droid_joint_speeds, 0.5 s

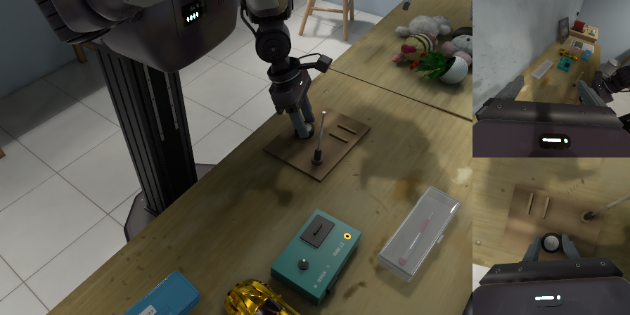R joints 114 -9 -117 119 -60 -15 21, 342 66 35, 38 10 -92, 26 -97 0, 43. L joints 48 85 -39 105 -46 47 -114, 502 251 270, 28 -88 -39, -94 -33 7, 110. Torso joints 622. Base. Camera 633 -543 619, -44 54 -72, 80 59 -5

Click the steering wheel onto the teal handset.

[0.25, 0.45, 0.09, 0.37, -0.06, 0.15, -0.01, 0.70, 0.00, -0.01, 0.00, 0.00, 0.00, 0.00, 0.00, 0.00, 0.000, 0.000, 0.000, 0.000]
